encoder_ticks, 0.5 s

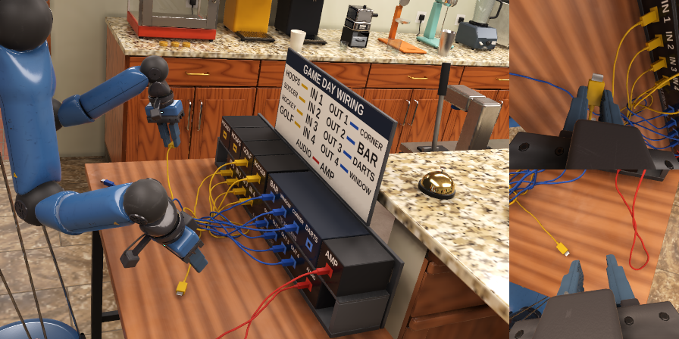R joints 57 2 120 39 -112 -65, 380 -436 993, 52 28 -81, 45 -89 -2, 34. L joints -13 4 122 -3 -110 67, 476 134 984, 28 -2 -96, 79 -57 24, 20. Torso joints 738. Base. Camera 79 -1300 1662, 38 81 -44, 92 -36 14
2697,2066,3411,2497,769,1308,34,1899,2094,3433,2016,800,2808,20,738,0,0,2048

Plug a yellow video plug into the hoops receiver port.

2697,2066,3411,2497,769,1308,34,1945,2204,3294,2039,796,2526,0,738,0,0,2048
